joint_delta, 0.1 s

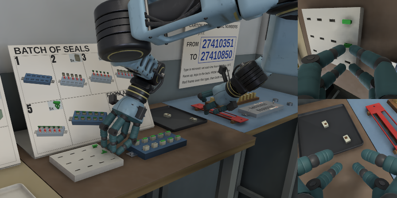R joints 22 64 -84 140 -16 -102 -152, 324 -286 88, 61 -46 -64, -60 -80 0, 37, tips 19 -26 111, 19 27 111, -19 17 131, -19 -17 131. L joints 69 9 -105 80 -122 96 -27, 448 91 39, 14 48 -87, -24 -83 -50, 4, tips 18 10 131, 19 -10 131, -19 -10 131, -19 10 131. Torso joints 783. Base. Camera 2 727 394, 46 -84 -27, -86 -50 8

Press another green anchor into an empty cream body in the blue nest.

R500500500500500500500499t500500500i500499499m500500500r500500500 L496502497495496492497501t500500500i500500500m500500500r500500500 B500500500
